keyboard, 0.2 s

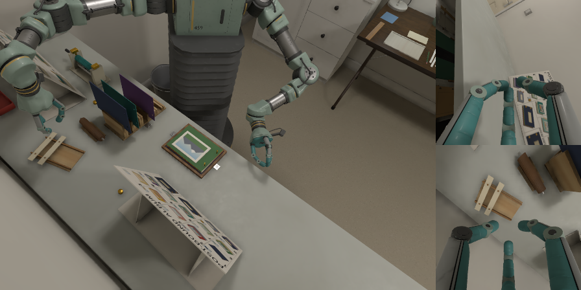R -464 765 565, 0 100 0, 94 0 -34, 39, tips 0 -27 147, 24 14 146, -24 14 147. L 296 888 538, 10 7 -99, 12 -99 -6, 11, tips 0 24 146, 7 -4 146, -7 -3 146. Base. Camera 968, 10 82 56, 99 -12 0

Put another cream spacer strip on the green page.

R> a16 f37 w2 x1 L> x2
